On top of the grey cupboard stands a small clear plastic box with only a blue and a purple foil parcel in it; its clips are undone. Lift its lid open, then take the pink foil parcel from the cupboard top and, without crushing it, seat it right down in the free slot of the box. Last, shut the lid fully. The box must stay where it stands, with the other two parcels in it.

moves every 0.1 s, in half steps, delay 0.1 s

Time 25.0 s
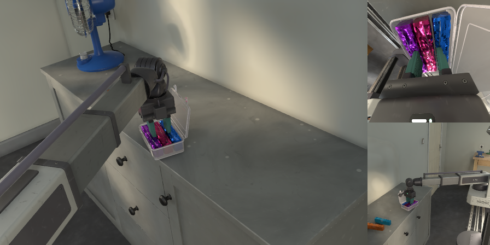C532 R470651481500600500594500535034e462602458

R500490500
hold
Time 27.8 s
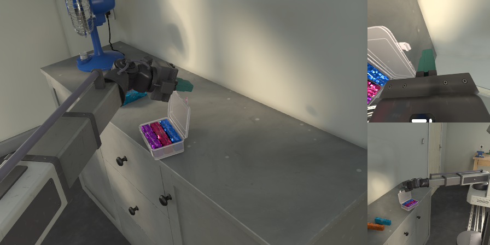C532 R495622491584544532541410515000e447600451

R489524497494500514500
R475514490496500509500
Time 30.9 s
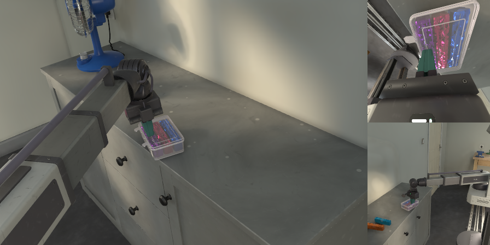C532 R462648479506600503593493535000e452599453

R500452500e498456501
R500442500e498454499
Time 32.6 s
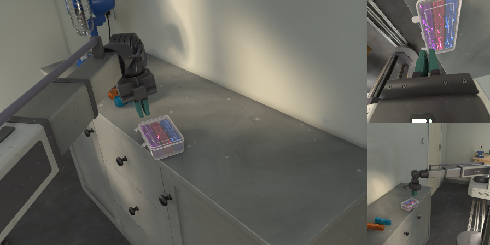C532 R461631474506600503593493535011e451582449

R490500463500500500540
R490500463500500500540
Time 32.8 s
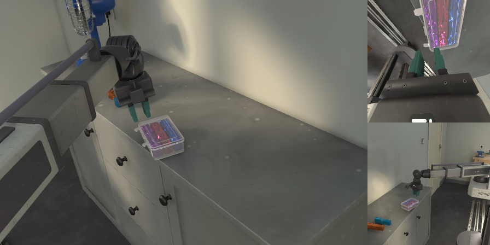C532 R460630470507600503593493535029e450582445

R491500467500500500540
R493500475498500501540
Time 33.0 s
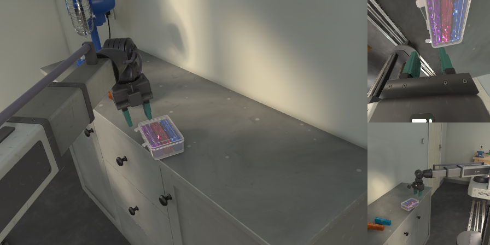C532 R459631466507600503593493535047e449582441

R495500483498500501538
R497500488500500500500
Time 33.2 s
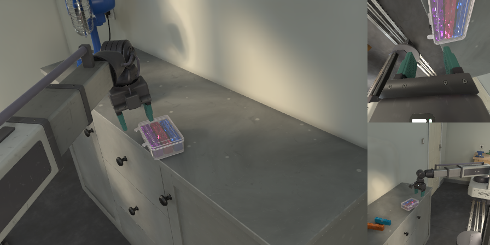C532 R458630463506600503593493535065e448582438

hold
R499500498
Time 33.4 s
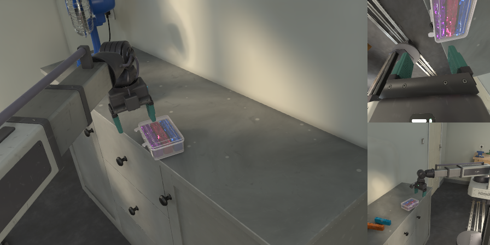C532 R457631462506600503593493535083e447582437

hold
hold
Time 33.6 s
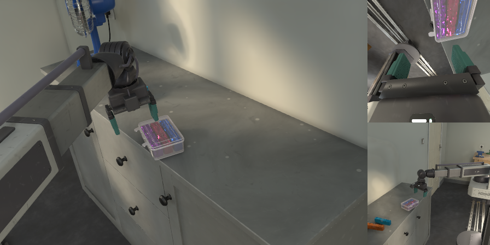C532 R457631462506600503593493535094e447582436

hold
hold
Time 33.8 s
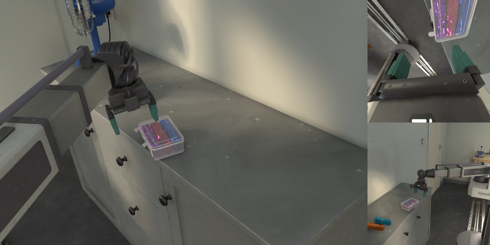C532 R457630462506600503593493535094e447582436

hold
hold
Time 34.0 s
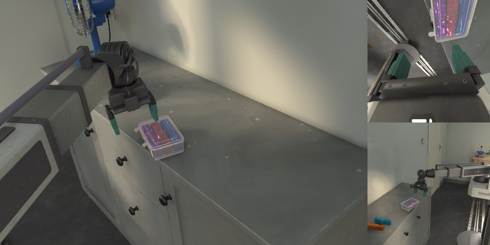C532 R457631462506600503593493535094e447582436

hold
hold
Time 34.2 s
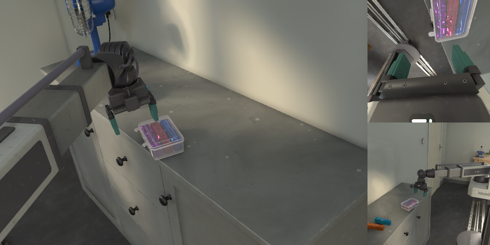C532 R457631462506600503593493535094e447582436

hold
hold
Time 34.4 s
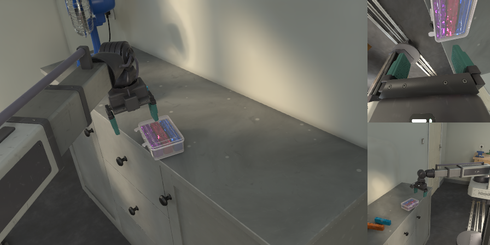C532 R457631462506600503593493535094e447582436

done
